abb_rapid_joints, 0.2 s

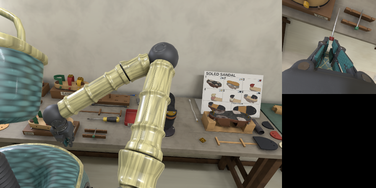R joints 121 19 65 134 -95 -68 -63, 505 54 83, 31 -3 -95, -8 -100 1, 13. Torso joints 539. Base. Camera -153 -215 787, 84 -9 -53, -6 -100 7
MoveAbsJ [121.1,18.5,64.7,133.8,-94.7,-67.8,-62.7], vmax, fine, tool0;
g_MoveTo 12.6;
Set_torso [538.5];
Set_base [0.0,0.0,0.0];

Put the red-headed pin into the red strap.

MoveAbsJ [119.4,12.4,66.2,131.7,-95.0,-67.9,-58.2], vmax, fine, tool0;
g_MoveTo 0.0;
Set_torso [539.4];
